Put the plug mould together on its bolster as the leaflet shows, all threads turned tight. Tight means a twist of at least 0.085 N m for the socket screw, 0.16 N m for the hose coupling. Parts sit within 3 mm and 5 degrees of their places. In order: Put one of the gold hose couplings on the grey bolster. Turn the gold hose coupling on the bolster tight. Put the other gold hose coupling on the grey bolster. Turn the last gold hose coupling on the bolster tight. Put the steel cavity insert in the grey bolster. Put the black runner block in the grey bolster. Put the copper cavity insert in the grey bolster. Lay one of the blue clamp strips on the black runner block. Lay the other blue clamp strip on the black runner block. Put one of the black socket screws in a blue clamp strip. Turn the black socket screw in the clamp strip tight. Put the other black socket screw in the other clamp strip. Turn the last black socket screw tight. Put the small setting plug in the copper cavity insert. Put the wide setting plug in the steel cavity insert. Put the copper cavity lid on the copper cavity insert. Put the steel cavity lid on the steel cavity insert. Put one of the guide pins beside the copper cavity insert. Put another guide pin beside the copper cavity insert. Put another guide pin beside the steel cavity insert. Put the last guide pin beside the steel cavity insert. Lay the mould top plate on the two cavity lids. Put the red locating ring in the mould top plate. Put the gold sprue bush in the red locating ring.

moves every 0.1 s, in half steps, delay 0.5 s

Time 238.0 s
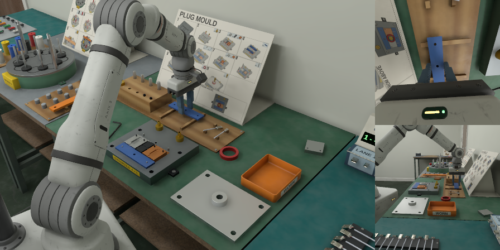C535 R493679530500600501430500429032e463574455

R450464398
R447480390
R446490387
R447498390
R449502397
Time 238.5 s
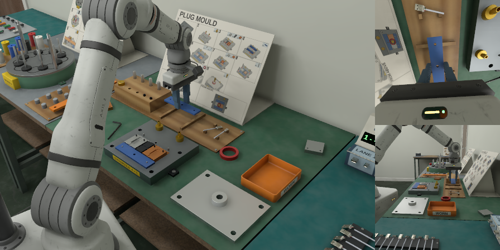C535 R490668522500600501430501429032e460567448

R458514414
R469526435
R483532466
R494526488
R500516500
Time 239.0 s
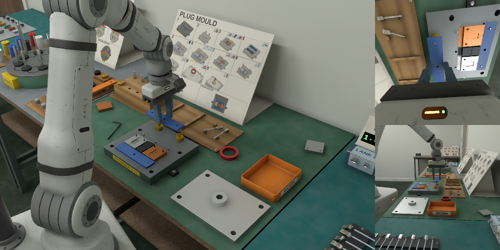C535 R477665493500600501430501429032e450552425

hold
R500498500
hold
hold
hold
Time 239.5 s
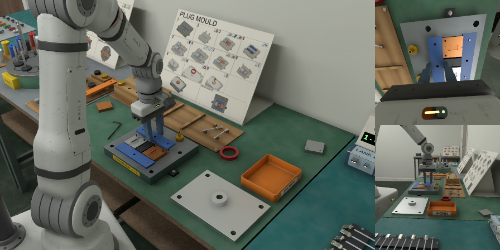C535 R471672482500600501430501429032e447549418

R502500501
R502504501
R502506501
R500506500
hold
R498500499
R498500499
R498502499
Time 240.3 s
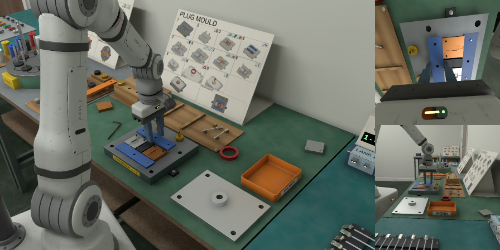C535 R472672482500600501430501429032e447550419

hold
R500500500
hold
hold
hold
